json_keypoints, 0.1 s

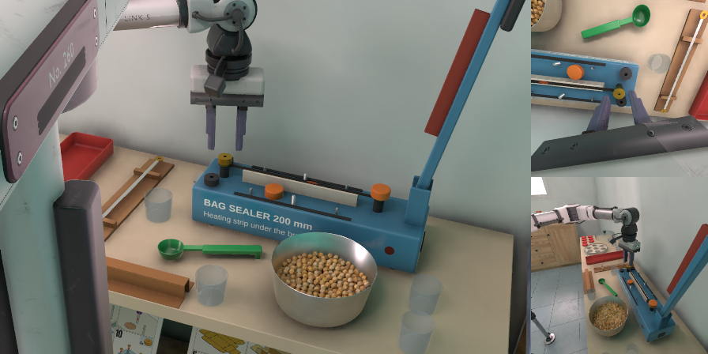R 740 -239 135, 0 0 -100, -8 100 0, 33. Base. Camera -300 -310 710, 85 0 -52, 4 -100 7
{"arm": {"points": [740.8, -238.3, 254.9, 742.6, -265.0, 135.0, 738.2, -212.4, 134.9]}, "base": [0.0, 0.0, 0.000]}

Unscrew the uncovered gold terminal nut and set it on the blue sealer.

{"arm": {"points": [740.5, -238.6, 252.2, 742.5, -265.4, 132.3, 737.9, -212.7, 132.1]}, "base": [0.0, 0.1, 0.000]}
